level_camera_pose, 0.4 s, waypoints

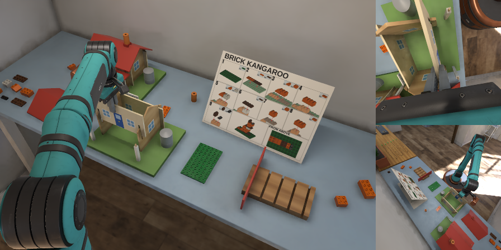R -262 794 809, 0 100 0, -47 0 -89, 5. Base. Camera 977, 0 74 68, 100 0 0
R434699452500600500453500411005 B500500500

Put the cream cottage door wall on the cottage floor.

R434701452500600500453500411000
